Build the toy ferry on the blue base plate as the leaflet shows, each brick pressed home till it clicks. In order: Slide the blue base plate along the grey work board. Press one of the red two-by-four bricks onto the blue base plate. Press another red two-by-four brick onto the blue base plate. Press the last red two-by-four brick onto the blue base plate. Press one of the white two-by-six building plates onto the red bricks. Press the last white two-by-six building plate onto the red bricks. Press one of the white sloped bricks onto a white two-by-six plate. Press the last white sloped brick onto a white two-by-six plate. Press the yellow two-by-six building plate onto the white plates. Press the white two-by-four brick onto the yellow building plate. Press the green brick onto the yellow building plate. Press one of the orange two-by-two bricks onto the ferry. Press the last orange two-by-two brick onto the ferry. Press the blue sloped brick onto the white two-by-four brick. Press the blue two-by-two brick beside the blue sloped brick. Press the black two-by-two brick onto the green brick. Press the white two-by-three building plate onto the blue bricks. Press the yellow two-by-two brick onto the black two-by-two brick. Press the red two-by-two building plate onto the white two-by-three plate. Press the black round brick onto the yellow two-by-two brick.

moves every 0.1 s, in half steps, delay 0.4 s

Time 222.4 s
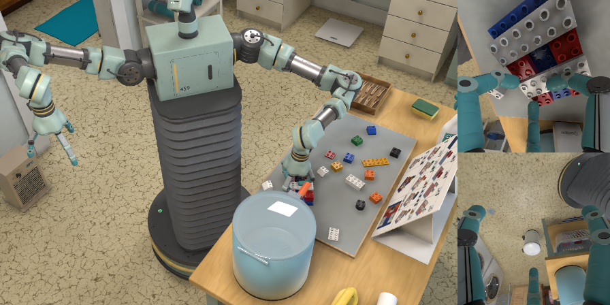C547 R373767515500600500596500527142t500418647i571541647m429541647e338718575 L557841537492600499599508494042t500527628i526485632m474485632e604776593

L501532506t500508510
L498524506t500512510i502499500m498499500
L494484505t500514511
L491442506t500515511
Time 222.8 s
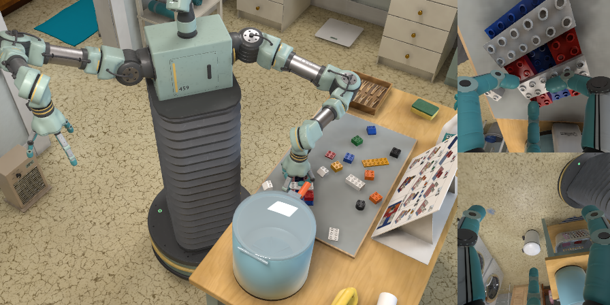C547 R373767515500600500596500527142t500418647i571541647m429541647e339718575 L557841537494600499600506495041t500526627i526485632m474485632e603776592

L491434506503508507500t500515510
L494448505501516503500t500504501
L486474510500530500500t500494496
L480488511498542499500t500492494
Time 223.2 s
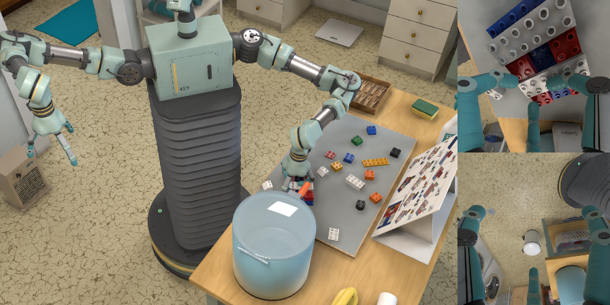C547 R373767515500600500596500527142t500418647i571541647m429541647e339718575 L556840537493600500600507494046t500530632i528484632m473484632e603776592

L476494507498554499500t500494496
L474500506499564497500
L475502505499570497500t500499499
L474502506498574496500
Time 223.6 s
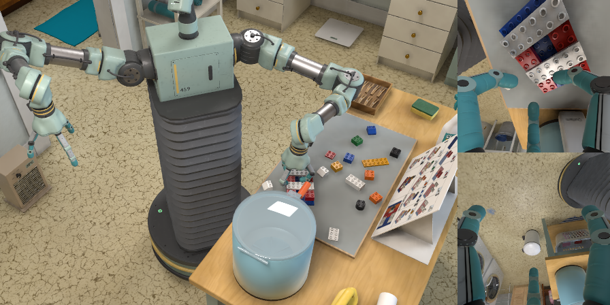C547 R374767515500600500596500527142t500418647i571541647m429541647e338718575 L554832537491600502598509483051t500536636i528484632m472484632e604771591

L474502509497578498500
L474502509495580497500
L474504509497582498500e486478471
L476504507495580497500
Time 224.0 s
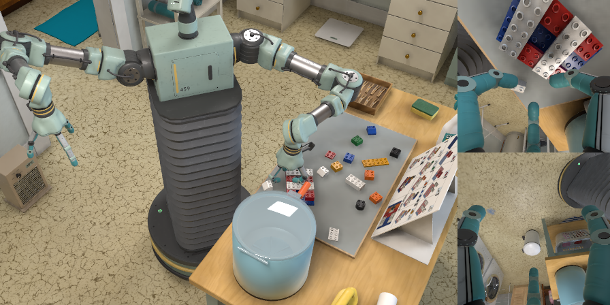C547 R373767515500600500596500527142t500418647i571541647m429541647e338718575 L550832538494600504586507449049t500532633i528484632m472484632e602769588

L476504507497580498500
L474506509496576499500
L474506509496572499500
L476508507496566499500
